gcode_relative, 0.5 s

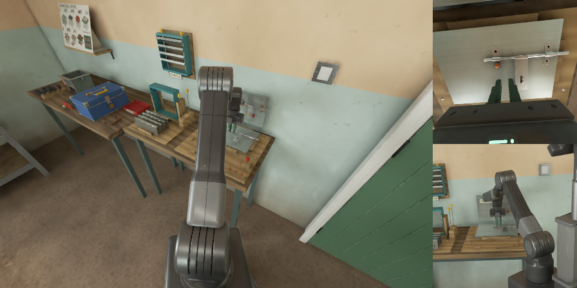R 699 -206 66, 0 0 -100, -63 -78 0, 15. Base. Camera -85 -12 697, 73 -10 -68, -13 -99 0

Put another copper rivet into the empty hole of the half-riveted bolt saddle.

G91 G1 X-108.8 Y23.4 Z1.1 A0.0 B0.0 C0.0 S22.0
